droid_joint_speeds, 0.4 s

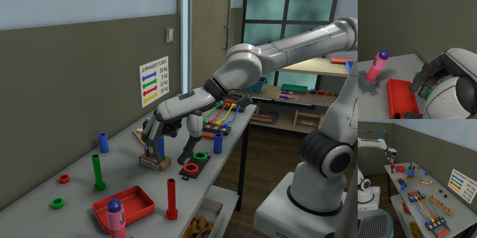R joints -56 -23 125 -22 35 10, 336 408 200, 12 17 -98, 68 70 20, 41, tips 22 34 176, 33 96 178, 9 98 177, -14 57 93, -30 55 84. Torso joints 347. Base. Camera -74 828 567, 61 -68 -41, -75 -66 -1

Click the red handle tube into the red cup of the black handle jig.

[0.00, 0.13, -0.15, 0.01, 0.26, -0.16, 0.71, 0.000, 0.007, 0.001, 0.001, 0.005, 0.001, 0.000, 0.000, 0.001, -0.002, 0.001, 0.000, 0.000, 0.000, 0.000, 0.000, 0.000, 0.000, 0.000]
